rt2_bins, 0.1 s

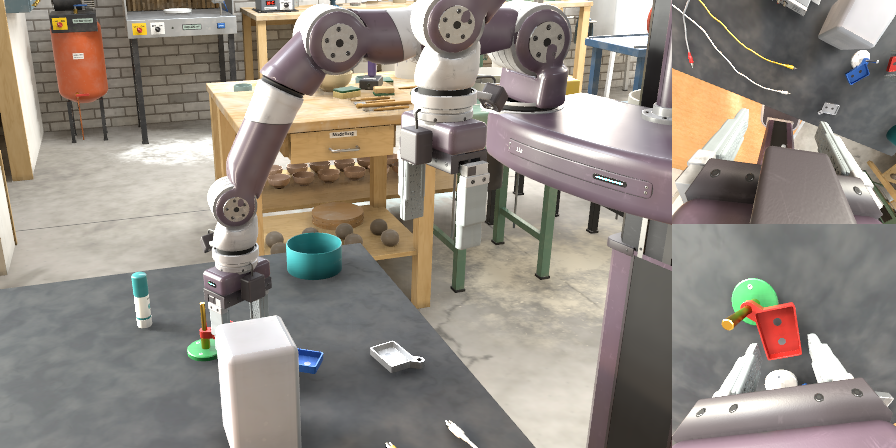R 527 -284 40, 0 1 -100, -96 -29 0, 64. L 411 51 320, 0 0 -100, 0 -100 0, 94. Base. Camera 911 681 633, -47 -81 -37, -86 50 -1

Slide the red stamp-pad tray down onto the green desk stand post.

0 128 128 134 128 128 128 82 128 128 128 128 128 128 0 128 128 128
